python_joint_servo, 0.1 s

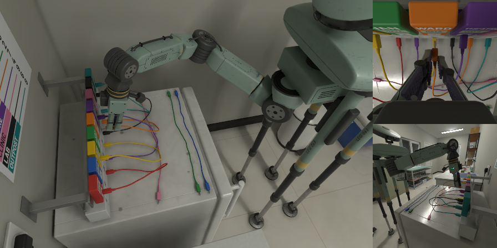R joints 48 108 -75 82 97 -95 37, 828 -40 141, 26 0 -97, 0 -100 0, 11. Torso joints 575. Base. Camera 761 526 821, -20 -59 -78, -96 26 5
arm.servo_j([0.838, 1.889, -1.308, 1.433, 1.700, -1.656, 0.654])
arm.gripper.move(0.011)
torso.move(0.575)
base.move(0.000, 0.000, 0.000)

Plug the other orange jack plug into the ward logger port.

arm.servo_j([0.827, 1.888, -1.312, 1.414, 1.697, -1.657, 0.644])
arm.gripper.move(0.000)
